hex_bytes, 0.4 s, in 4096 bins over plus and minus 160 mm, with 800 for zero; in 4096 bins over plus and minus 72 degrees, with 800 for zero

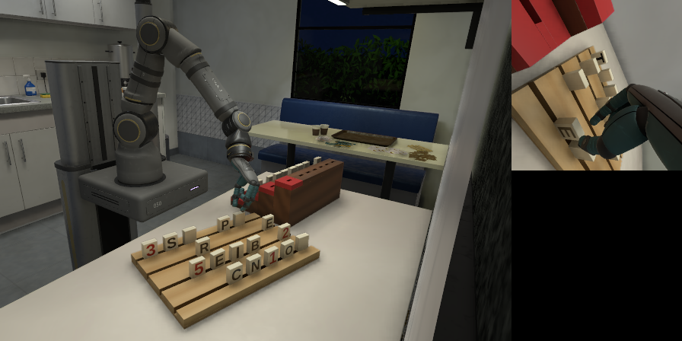R -27 349 748, -31 91 -26, 64 0 -77, 10, tips 13 23 104, 12 55 106, 5 37 62. Base. Camera 1274, 1 32 95, 100 -4 0

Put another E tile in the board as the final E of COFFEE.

84680887C8087FF814DE5800800800800800800800800800800800800
